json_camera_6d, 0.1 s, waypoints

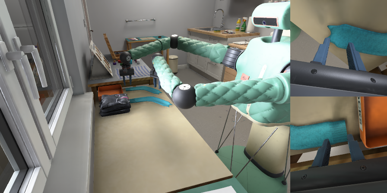R -139 -104 1388, 3 89 45, -97 13 -20, 36. L 95 -77 1320, 4 90 44, -72 -29 64, 36. Base. Camera 577, -4 -89 -45
{"right": {"position": [-0.139, -0.104, 1.388], "rotation": [0.235, 0.426, -0.874, -0.971, 0.135, -0.196], "gripper": 0.036}, "left": {"position": [0.095, -0.077, 1.320], "rotation": [-0.698, 0.340, -0.631, -0.716, -0.286, 0.637], "gripper": 0.036}, "base": [0.000, 0.000, 0.000]}

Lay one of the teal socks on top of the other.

{"right": {"position": [-0.139, -0.095, 1.392], "rotation": [0.235, 0.427, -0.873, -0.972, 0.129, -0.198], "gripper": 0.036}, "left": {"position": [0.093, -0.068, 1.324], "rotation": [-0.703, 0.338, -0.626, -0.711, -0.291, 0.640], "gripper": 0.036}, "base": [0.000, 0.001, 0.000]}
